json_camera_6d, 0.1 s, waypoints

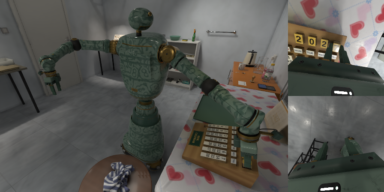R -629 -34 996, 1 88 48, -1 -48 88, 55. L 419 266 560, 23 91 34, -50 41 -76, 21. Base. Camera 1369, -1 -88 -48
{"right": {"position": [-0.629, -0.034, 0.996], "rotation": [-1.000, 0.015, -0.008, -0.014, -0.478, 0.878], "gripper": 0.055}, "left": {"position": [0.419, 0.266, 0.560], "rotation": [0.832, 0.000, -0.554, -0.505, 0.414, -0.758], "gripper": 0.021}, "base": [0.000, 0.000, 0.000]}

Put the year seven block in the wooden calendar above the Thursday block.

{"right": {"position": [-0.629, -0.035, 0.996], "rotation": [-1.000, 0.018, -0.002, -0.011, -0.474, 0.880], "gripper": 0.056}, "left": {"position": [0.419, 0.273, 0.563], "rotation": [0.832, 0.001, -0.554, -0.505, 0.414, -0.758], "gripper": 0.011}, "base": [0.000, 0.000, 0.000]}
